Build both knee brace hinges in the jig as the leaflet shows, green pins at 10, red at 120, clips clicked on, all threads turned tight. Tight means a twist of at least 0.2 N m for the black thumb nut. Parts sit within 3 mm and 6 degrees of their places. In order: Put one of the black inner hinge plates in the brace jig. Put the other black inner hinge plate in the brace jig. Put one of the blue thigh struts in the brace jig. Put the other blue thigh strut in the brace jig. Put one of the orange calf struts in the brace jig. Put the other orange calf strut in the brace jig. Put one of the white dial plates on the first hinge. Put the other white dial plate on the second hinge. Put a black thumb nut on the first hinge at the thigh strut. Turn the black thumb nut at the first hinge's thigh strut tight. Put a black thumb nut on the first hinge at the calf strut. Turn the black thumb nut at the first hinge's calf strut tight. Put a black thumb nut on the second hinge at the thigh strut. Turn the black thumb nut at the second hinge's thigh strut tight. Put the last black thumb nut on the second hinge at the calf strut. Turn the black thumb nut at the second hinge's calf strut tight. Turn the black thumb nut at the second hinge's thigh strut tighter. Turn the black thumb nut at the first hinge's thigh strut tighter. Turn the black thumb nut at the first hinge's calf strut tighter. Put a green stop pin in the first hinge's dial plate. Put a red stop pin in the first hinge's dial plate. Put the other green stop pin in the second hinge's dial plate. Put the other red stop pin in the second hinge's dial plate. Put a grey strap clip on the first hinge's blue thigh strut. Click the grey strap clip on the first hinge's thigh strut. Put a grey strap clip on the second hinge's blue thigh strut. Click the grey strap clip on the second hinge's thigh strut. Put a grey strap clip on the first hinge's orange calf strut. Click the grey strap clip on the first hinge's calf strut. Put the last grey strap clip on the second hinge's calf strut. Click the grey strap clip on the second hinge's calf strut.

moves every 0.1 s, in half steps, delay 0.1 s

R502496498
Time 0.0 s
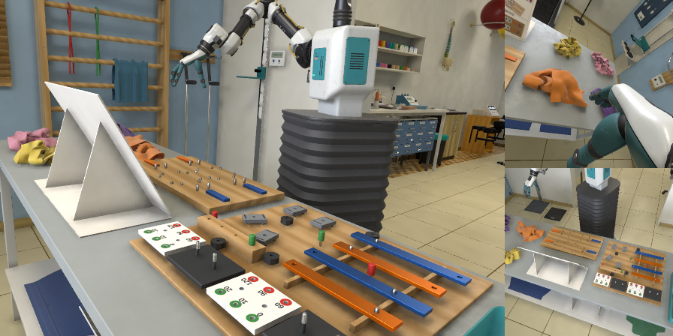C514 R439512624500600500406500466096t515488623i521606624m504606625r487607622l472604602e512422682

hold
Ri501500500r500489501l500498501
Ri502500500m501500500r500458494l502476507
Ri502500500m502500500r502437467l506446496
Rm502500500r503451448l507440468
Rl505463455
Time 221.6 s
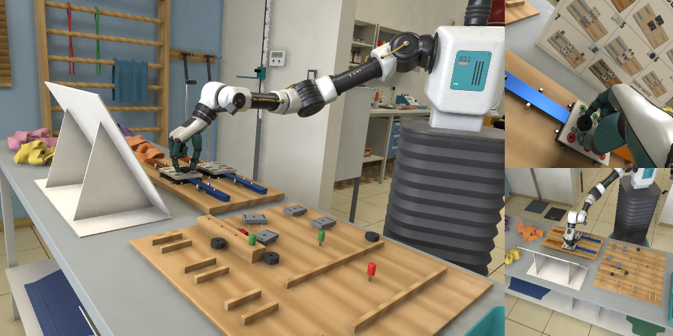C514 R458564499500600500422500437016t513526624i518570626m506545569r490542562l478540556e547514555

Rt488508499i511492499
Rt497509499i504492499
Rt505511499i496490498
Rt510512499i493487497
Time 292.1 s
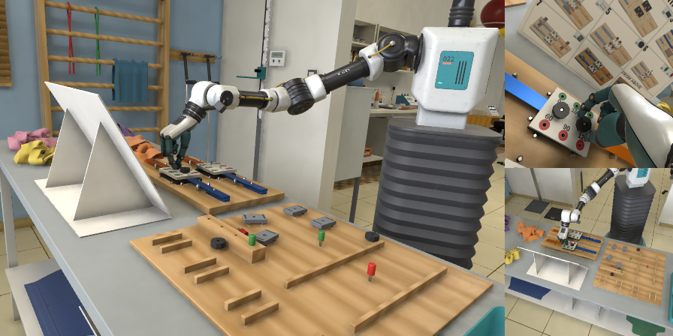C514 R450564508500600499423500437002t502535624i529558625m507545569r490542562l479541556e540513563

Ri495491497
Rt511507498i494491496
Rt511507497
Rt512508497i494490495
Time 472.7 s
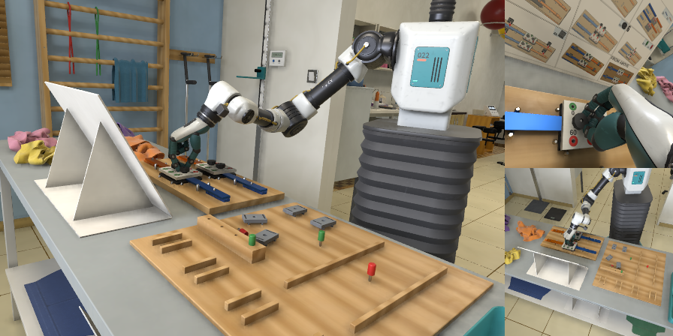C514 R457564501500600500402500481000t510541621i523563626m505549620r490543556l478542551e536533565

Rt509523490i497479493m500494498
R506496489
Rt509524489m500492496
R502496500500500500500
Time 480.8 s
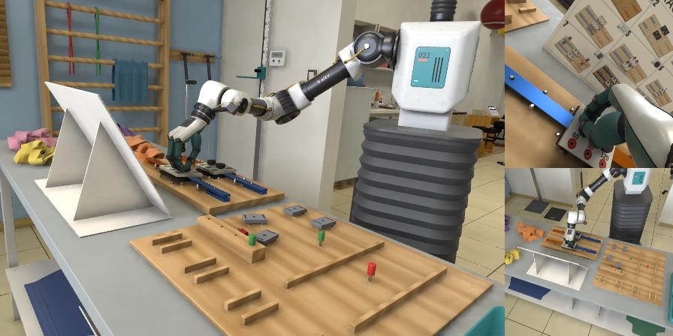C514 R459564497499600499429499429000t526548616i522560625m506561624r490542559l479540553e530524574

R500502512502488500500t487468507i502513501m500508501
Rt488479502i501503499m500502500r500500502l500500502
Rt497496501i500499499l500500502
R504496497t501504501r500500502
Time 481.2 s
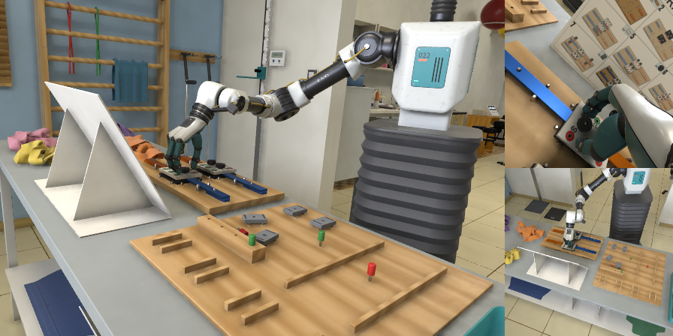C514 R458564499499600500434499425043t513515624i524574626m506571625r490541564l479539558e529522576

R504490499t503507500r500500502
R504480501502498500500i500499500r500499501
R501460504t501503500
R497448507500492500500i500499500
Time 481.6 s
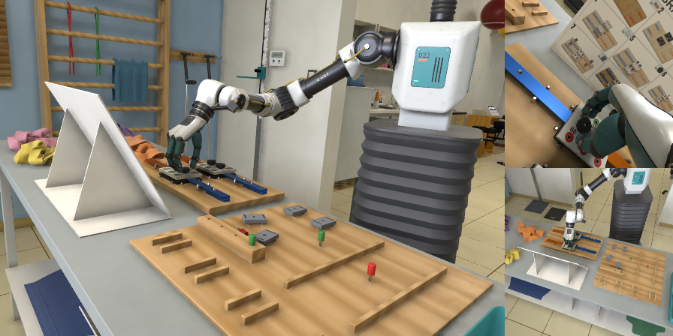C514 R459562499499600500435500424036t515521624i524572626m506571625r490540566l479539560e529521576

R488458514500482500500
R484482523500472498500i500499499
R477496531500468498500
R475496531500464500500
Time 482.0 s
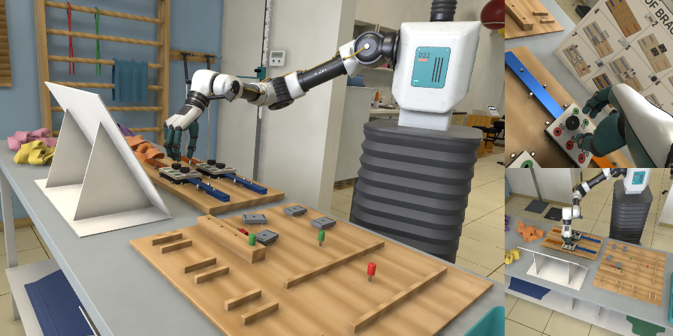C514 R456556502500600501446500416034t515522624i524571625m506571625r490540566l479539560e525513580

R477494531500466500500
R482498526500470500500
R489506516500480500500
R497514507500490500500
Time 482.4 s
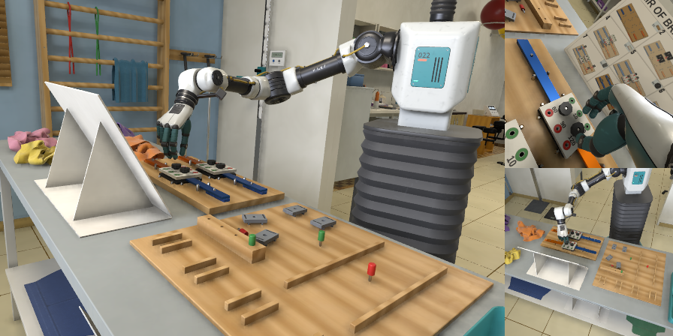C514 R451557507500600500466500406034t515522624i524571625m506571625r490540566l479539560e522508579

R502510502
hold
hold
R504498501
R502510502
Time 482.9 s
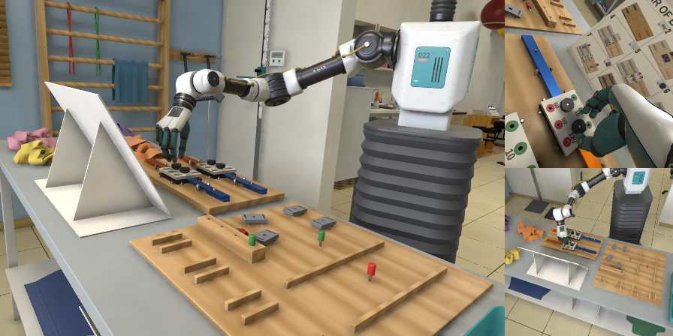C514 R451559508500600500468500405034t515522624i524571625m506571625r490540566l479539560e522510577

R502522502498500500500
R504526501
R504518501
R504508501
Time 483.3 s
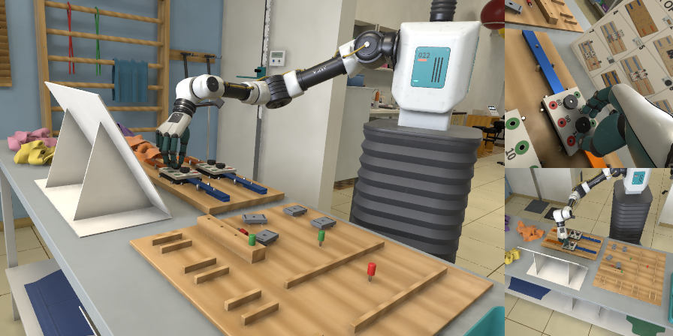C514 R451563508500600499468499405034t515522624i524571625m506571625r490540566l479539560e523511577

hold
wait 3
Rt500504500i500496500m500495500
hold
Rt500504500i500496500m500495500
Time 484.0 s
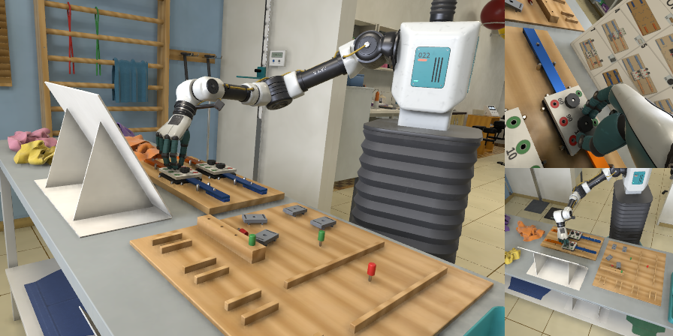C514 R451564508500600499468500405029t515524624i524569625m506569625r490540566l479539560e523512576

Rt500504500i500496500m500495500
Rt500504500i500496500m500495500
Rt500504500i500496500m500499499
Rt500499500i500498500m500500499
Rt500511497i499496499m499493497r500500499l500500499
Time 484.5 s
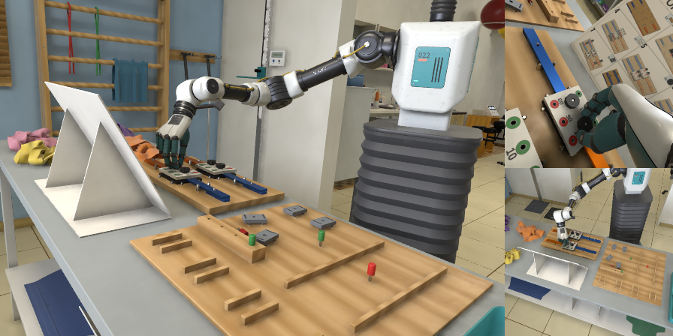C514 R451564508500600500468499405021t516528625i524564625m507565626r490540566l479539560e523512576

Rt501520493i499492497m499488496r500500497l500500497
Rt502522493i499491497m499488496l501500497
R502496502500512502500i499491497r500500497
R502496502500534500500t501520493r500500497l501501498
R502498502500552500500l500500498
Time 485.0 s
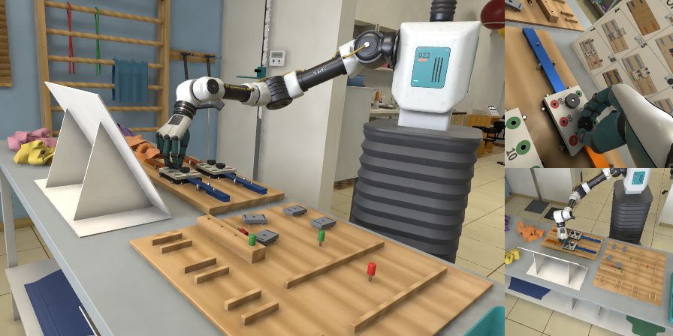C514 R451564508499600500463499407018t516530624i524563625m506563625r490540562l479539556e524512579

R502496502500560500500t502521493i498491497m500487495r500500497l500500498
R500496502500562500500t504524491i498490496m500485493r500500497l500500498
R500496500500562500500t506527490i498488496m500483493l500501498
R500496502500562500500t507528489m499482492r500501498l500501498
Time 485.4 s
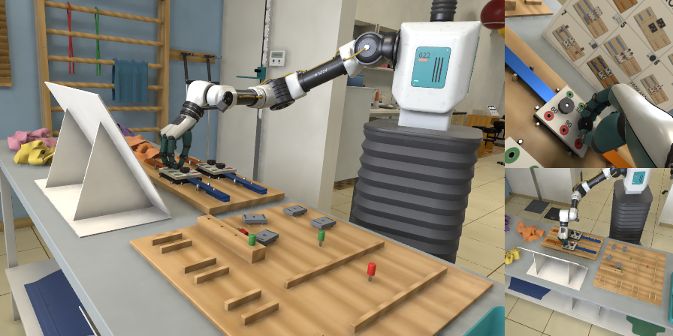C514 R451564508500600499430499429017t512531624i524561624m507564626r491540559l479540554e527516581

R500496502502562500500i497489496l500501498
R500496502502562500500t509529488
R502496502502564500500t510529488r499501499l500501499
R503496504500554500500
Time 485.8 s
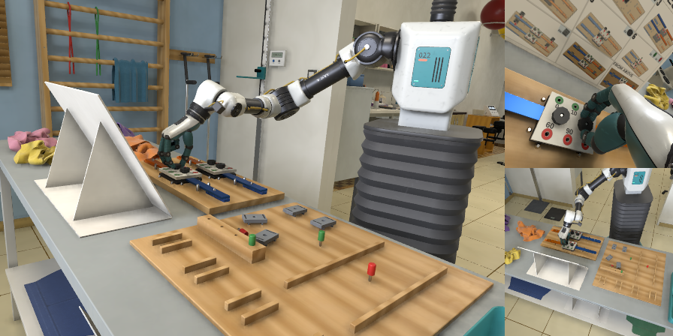C514 R451564508500600499407500464016t510531623i524561624m507564626r491541557l479541551e531525574

R501496504502538500500t512528489i497489496r499501499
R501496504502528500500
R501496504502524500500t514529488r500502499
R501496504500522500500
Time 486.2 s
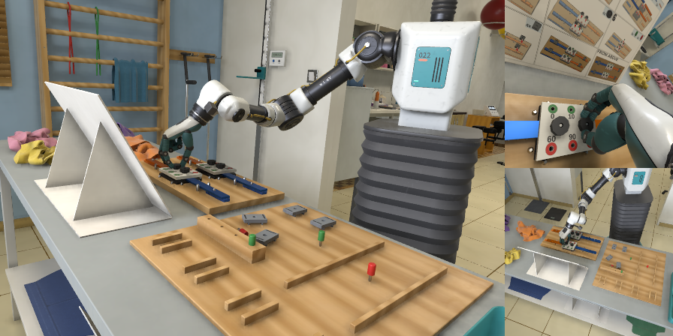C514 R451564508500600499401500488016t509531623i525560624m507564626r490542556l478542551e533529567

R502496502500494500500t515529488i497489496
hold
Rt516529488
hold
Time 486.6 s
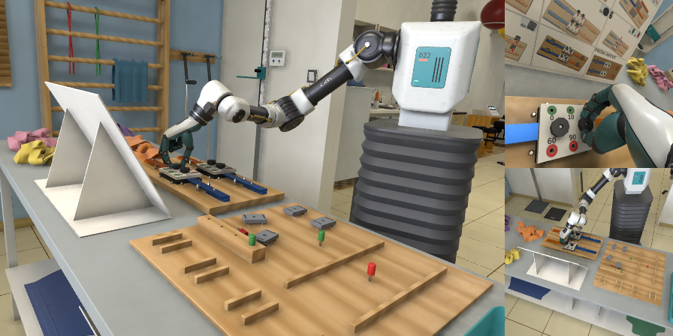C514 R451564508500600499401500487016t511531624i525561624m507564626r490543556l478542551e533529568

hold
R502496502500488500500t508517495i498493498m499490496
R502496502500478500500t500502500i500499500m500499500
R502496502500474500500t499498500i500502500m500502500
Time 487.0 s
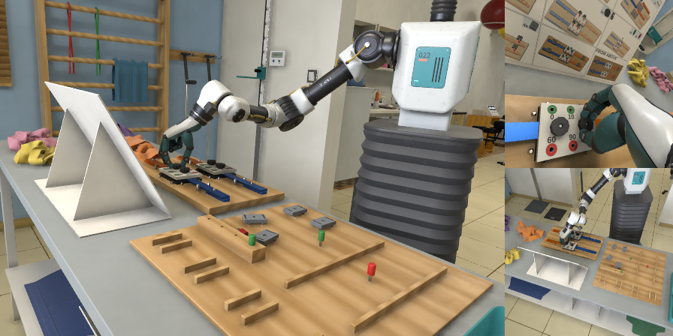C514 R451564508500600499401500484017t513531624i525561625m506564626r490543556l478542551e532528569

R502496502500480500500t499497500i500504500m501504500
R504496499500488500500t500493499i500508500m500507499r500499502l500499501
R504496499t501493500i500509500r500498504l500499504
R504492499t502496500i499506500r500497505l500499503
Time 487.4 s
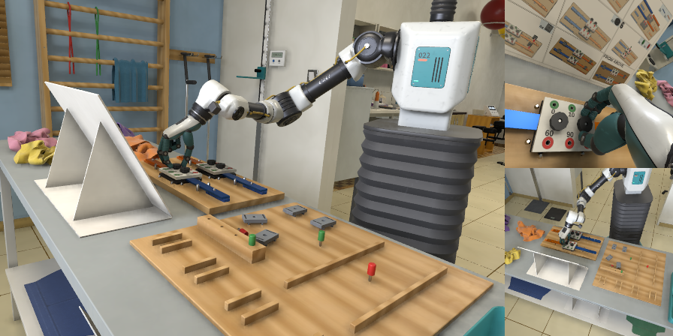C514 R451564508500600500404500471026t512526624i525566625m507568626r490543556l478541551e531525573

R504482497500498500500t502505500i499496500m500495500r500498508l501498507
R509462492500496500500t502506500i499496500m500495500
R519448482500492500500i499496500m500495500
R541458460500482500500i499500500m500499500
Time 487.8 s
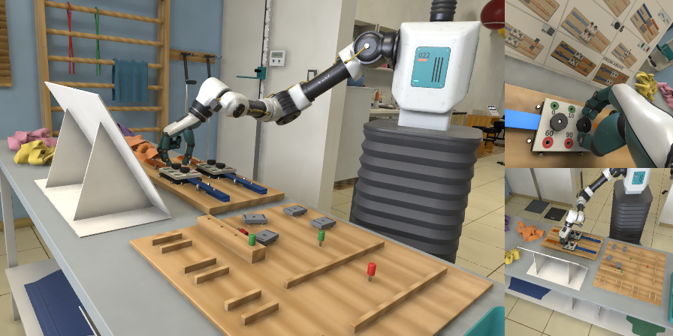C514 R451561507500600500405500469026t515526624i524567625m506568625r490540565l479539558e530524574

R563480434500472500500t501511497i499495499m500495498r500501498l500501499
R577496419500464500500t500503499i500499500m500498499r500501500l500501500
R580498414500462500500t501512497i500494499m500493498r500500498l500500498
R582498414500462498500t500498501i500501500m500500501r500500501l500500501
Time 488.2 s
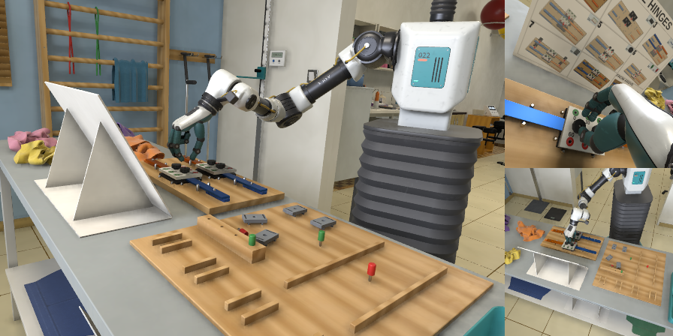C514 R462556496500600500411499454015t516534622i523564624m506563624r490541565l479539559e532528570

R582496412500462498500t500507498i500496499m500496499r500500499l500500499
R582496414500464500500t499491502i501503501m500505501r500500502l500500501
R582496414500464500500t499492502m500504501
R582496416500462500500i500503501
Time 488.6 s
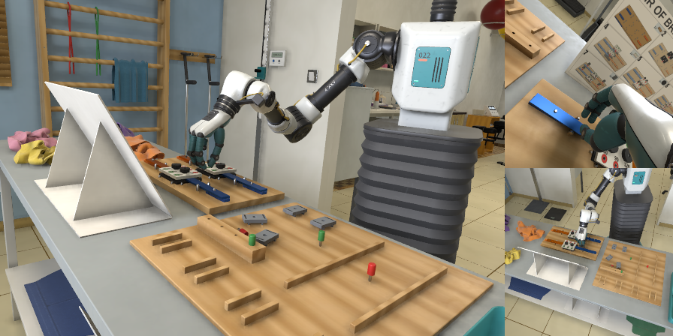C514 R477556479500600500426500433010t516537622i523562624m506561624r490540565l478539558e539537556

R582496416500462500500
R582496416500462500500
R580496416500464500500
R582498414500462500500
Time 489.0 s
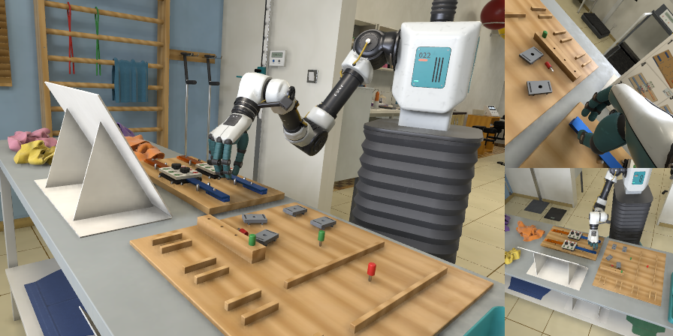C514 R493556462500600500446500416022t515528624i524565625m506565625r490540566l478539559e550544538

R582498414500462500500
R580496416500464500500
R582496416500464500500
R583496418500464500500
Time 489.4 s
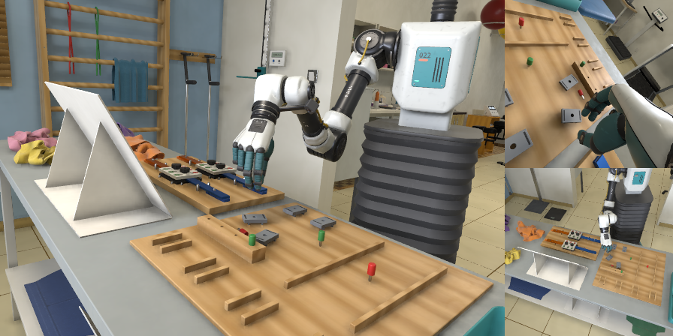C514 R509556445500600500469500405022t515528624i523565625m506565625r490540566l478539559e561544521

R582496416500462500500
R582496416498462500500
R580496416498464500500
R577496421500466500500
